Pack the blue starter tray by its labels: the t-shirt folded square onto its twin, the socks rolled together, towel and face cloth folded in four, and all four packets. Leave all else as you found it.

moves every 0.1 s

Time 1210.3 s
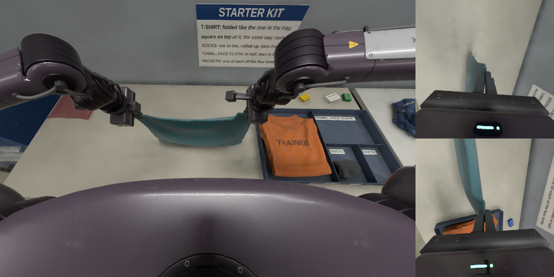C563 R532607332498593537499463593003e602522291 L431609331498593537500463593003e371540267 E500563

hold
hold
hold
hold
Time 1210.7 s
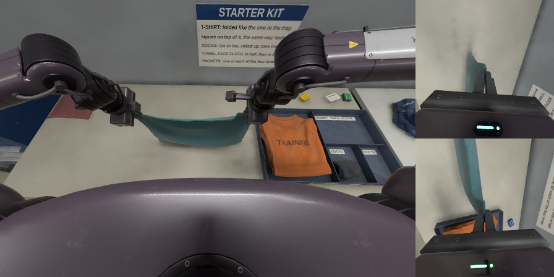C563 R532607332498593537499463593003e602522291 L431609331498593537500463593003e371540267 E500563

hold
hold
hold
hold
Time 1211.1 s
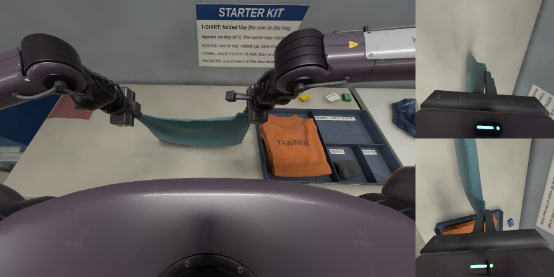C563 R532607332498593537499463593003e602522291 L431609331498593537500463593003e371540267 E500563

hold
hold
hold
hold
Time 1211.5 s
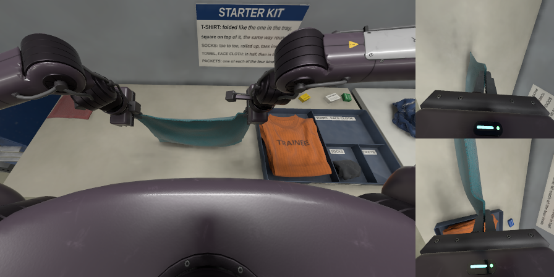C563 R532607332498593537499463593003e602522291 L431609331498593537500463593003e371540267 E500563

hold
hold
hold
hold
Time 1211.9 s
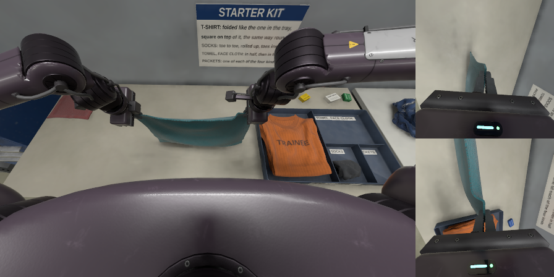C563 R532607332498593537499463593003e602522291 L431609331498593537500463593003e371540267 E500563

R501503495500500500500 L501503495
R500507490499500500500 L501507490499500500500
R500512486498500500500 L501512485497500500500
R500516483497500500500 L501515483497500500500
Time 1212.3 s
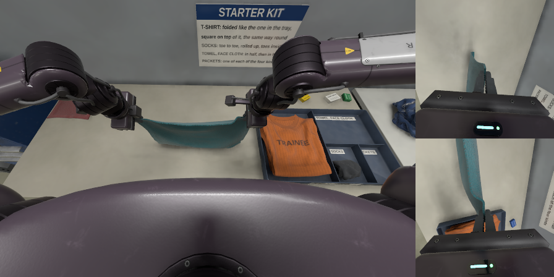C563 R532611328498593535499465593003e602523292 L431613327498594535500465594003e370541266 E500563

R500518482497500500500 L501517482497500500500
R501518482497500500500 L501517482497500500500
R501518482497500500500 L501517482497499500500
R501518483497500500500 L501517482498500500500
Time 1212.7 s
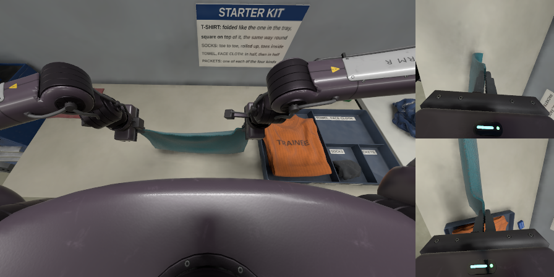C563 R532619321498595531499469595003e602527294 L431621320498595531499469595003e370544264 E500563

R501518483498500500500 L500517483498500500500
R501518482498500500500 L500517483498500500500
R500518483498500500500 L501517483498500500500
R500518483498500500500e496506506 L501517483498500500500
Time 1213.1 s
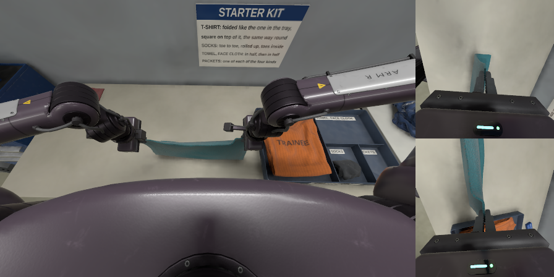C563 R532627314498596528499472596003e601531296 L431629313498596528499472596003e369546262 E500563

R501518482498500500500 L501517483498500500500
R501517482498500500500 L500517482498500500500
R501518483498500500500 L500517482498500500500
R501518483498500500500 L501517483498500499500
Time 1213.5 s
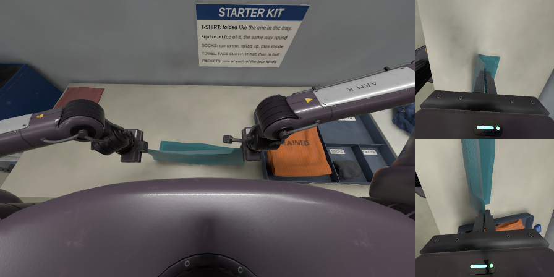C563 R532635307498597525499475597003e599535299 L431636306498597526499474597003e368549259 E500563

R501518483498500500500 L501517483498500500500
R501518483 L500517483498500500500
R501519484498500500500 L501518484498500500500
R500519484e498520504 L501518484498500500500
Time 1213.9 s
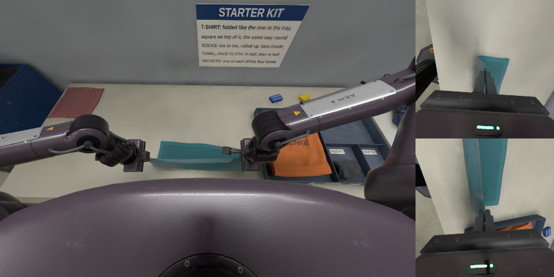C563 R532644300498597523499477597003e597541301 L432644299498597523499477597003e368551258 E500563

R500519484498500500500e501524502 L501518484498500500500
R501518485498500500500e502522500 L500517485498500500500
R501515488498500500500 L501514487e500502501
R501511491 L501510491499500500500e500501502
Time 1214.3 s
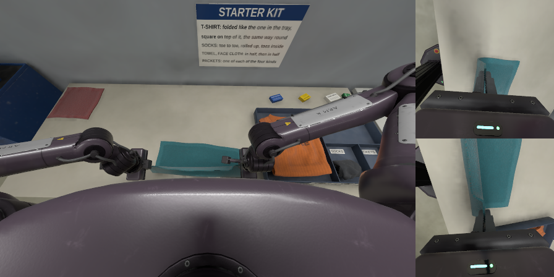C563 R532651294499598520499480598003e597550302 L432652293498598520499480598003e367553257 E500563

R501505494 L500505495e499499502
hold
hold
L501499499
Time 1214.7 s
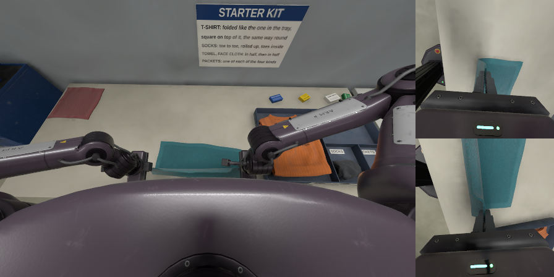C563 R533653293499598520499480598003e596551302 L432654292498598520499480598003e367553257 E500563

hold
hold
hold
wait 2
R500500502498500500500 L501500503498501500500
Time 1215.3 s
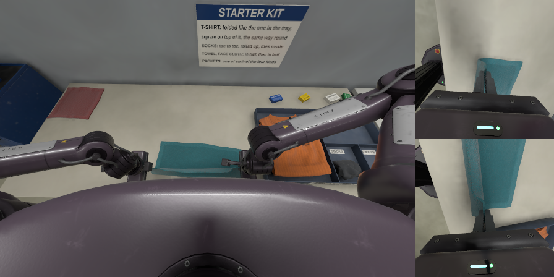C563 R533653293499598520499480598003e596551302 L432654292498598520499480598003e368553257 E500563

R500500504495501500500 L501500508495501499500
R501500507492502500500 L500499513492501499500
R502500510490502500500 L500499516490502500500
R501500511490502500500 L501499517490502501500
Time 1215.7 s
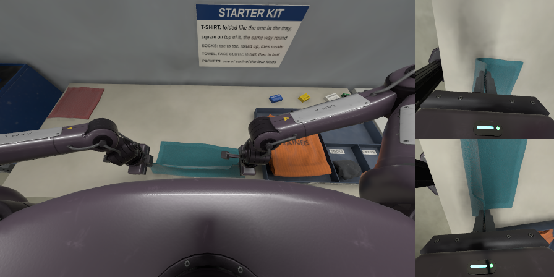C563 R533653296499599511501489599003e598549301 L432654296500599511501489599003e370552265 E500563

R501500510490502500500 L501499517490502500500
R501501510489502500500 L501500516489502500500
R501502510489502500500 L501501515489502501500
R501504510489502500500 L502503515489502501500
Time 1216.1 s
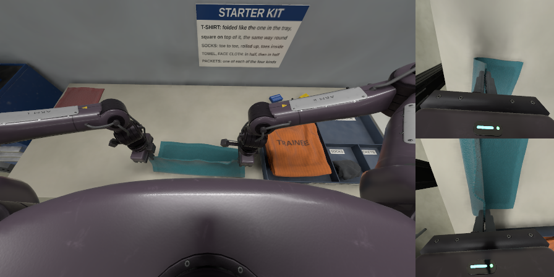C563 R533654301499600493504507600003e597549301 L432654305499600493504507600003e375552277 E500563

R502507511489502501500 L502505516489502501500
R502508511489502501500 L502508515489502501500
R502509511489502501500 L502509514489502501500
R501509510489501501500 L502510513489502500500e525502527
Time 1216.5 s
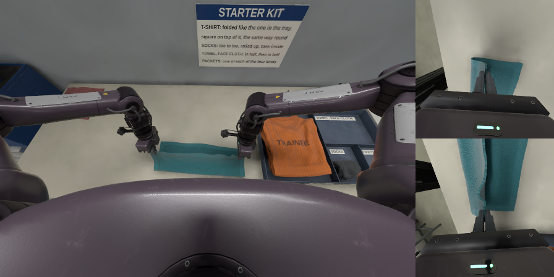C563 R533658306498597476507524597003e594551303 L432658312498597476507524597003e384553289 E500563

R501510510490501501500 L501510512490501501500e528501528
R501511510490501501500 L500510513490501501500e531500527
R501512509490501501500 L500511512490501501500
R501512509491501501500 L501512512491501501500
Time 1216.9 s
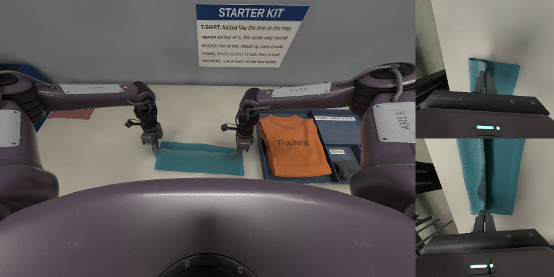C563 R533663311496592461508539592003e587555306 L432663318497592461508539592003e396554300 E500563

R501513509492501500500 L501513511492501501500
R501514509493500500500 L501513511493501501500
R501514507494500501500 L501514510494500501500
R501511506495500501500 L501512507495500501500
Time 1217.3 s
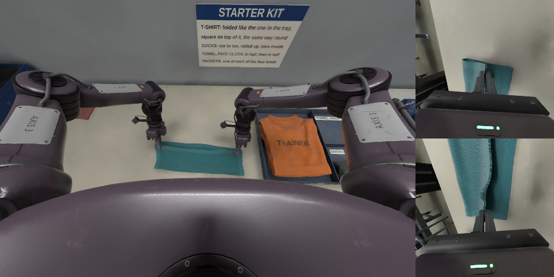C563 R533669315495587451508549587003e579560309 L433669323495587451508550586003e409561306 E500563

R502508503496500500500 L502508504497500501500
R501503501 L501503501
L500500499500500500500
hold
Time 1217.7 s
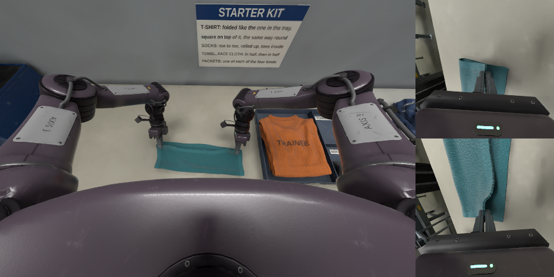C563 R534671316495585448508552585003e575562310 L433671324495585448508552585003e414563308 E500563

hold
hold
L500499499499500500500
R500500499
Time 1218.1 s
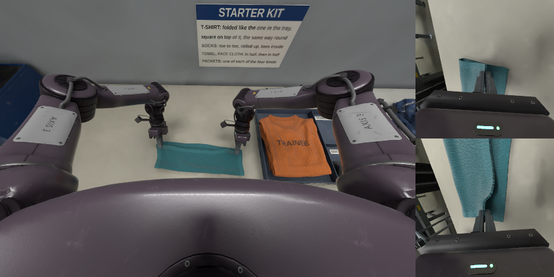C563 R534671317495585448508552585003e575562310 L433671325495585448508552585003e415564308 E500563

R500501498
hold
hold
hold
